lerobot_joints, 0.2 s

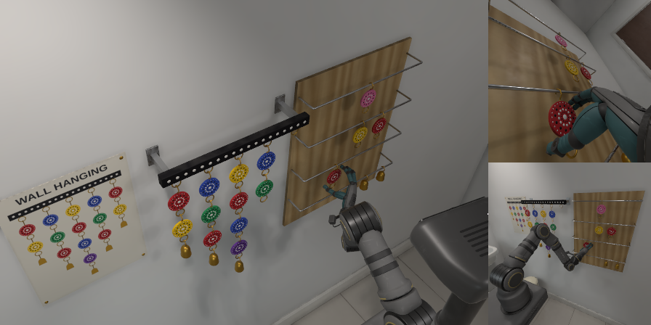R joints 1 53 -24 111 20 -90 69, 573 -213 1026, 100 0 0, 0 -77 64, 72, tips 12 -3 104, 17 82 105, 3 81 105. Torso joints 565. Base. Camera -203 653 2167, 60 -40 -69, -55 -84 1
{"j1.pos": 1.2, "j2.pos": 53.2, "j3.pos": -23.6, "j4.pos": 111.3, "j5.pos": 19.5, "j6.pos": -90.4, "j7.pos": 69.0, "grip.pos": 89, "thumb_x.pos": 12.4, "thumb_y.pos": -2.8, "thumb_z.pos": 104.1, "index_x.pos": 17.4, "index_y.pos": 81.7, "index_z.pos": 104.9, "middle_x.pos": 3.3, "middle_y.pos": 81.5, "middle_z.pos": 105.1, "t1.pos": 565.3, "forward.pos": 0.0, "left.pos": 0.0, "turn_left.pos": 0.0}

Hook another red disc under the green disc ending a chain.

{"j1.pos": 1.5, "j2.pos": 54.7, "j3.pos": -22.9, "j4.pos": 106.6, "j5.pos": 20.1, "j6.pos": -87.2, "j7.pos": 67.4, "grip.pos": 89, "thumb_x.pos": 12.5, "thumb_y.pos": -1.8, "thumb_z.pos": 104.1, "index_x.pos": 17.3, "index_y.pos": 81.9, "index_z.pos": 104.8, "middle_x.pos": 3.4, "middle_y.pos": 81.0, "middle_z.pos": 104.9, "t1.pos": 565.3, "forward.pos": 0.1, "left.pos": 0.0, "turn_left.pos": 0.0}
